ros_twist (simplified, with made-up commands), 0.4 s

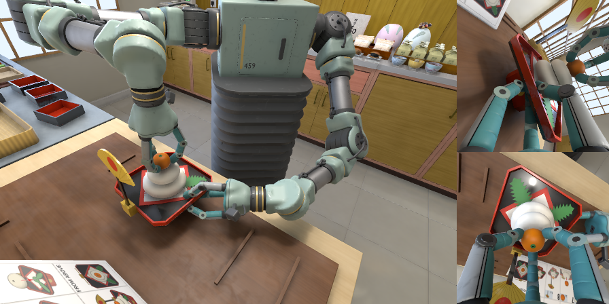R 414 -288 164, 1 0 -100, 71 71 1, 34, tips 0 -25 146, 22 13 146, -21 12 146. L 457 -228 78, -16 -98 -12, -2 -12 99, 1, tips 0 8 144, 7 -7 147, -2 -8 145. Base. Camera 816 -183 515, -77 10 -63, 8 100 5

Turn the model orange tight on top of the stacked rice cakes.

right_twist: {linear: {x: -0.002, y: 0.001, z: -0.019}, angular: {x: -0.01, y: 0.01, z: 0.10}}
right_gripper: {position: 0.018}
right_thumb: {thumb_x: 0.000, thumb_y: 0.007, thumb_z: -0.007}
right_index: {index_x: -0.010, index_y: -0.005, index_z: -0.010}
right_middle: {middle_x: 0.009, middle_y: -0.005, middle_z: -0.010}
left_twist: {linear: {x: 0.004, y: -0.003, z: -0.002}, angular: {x: 0.02, y: -0.01, z: -0.09}}
left_gripper: {position: 0.039}
left_thumb: {thumb_x: 0.000, thumb_y: 0.000, thumb_z: 0.000}
left_index: {index_x: 0.000, index_y: 0.000, index_z: 0.000}
left_middle: {middle_x: 0.000, middle_y: 0.000, middle_z: 0.000}
cmd_vel: {linear: {x: 0.000, y: 0.000}, angular: {z: 0.000}}
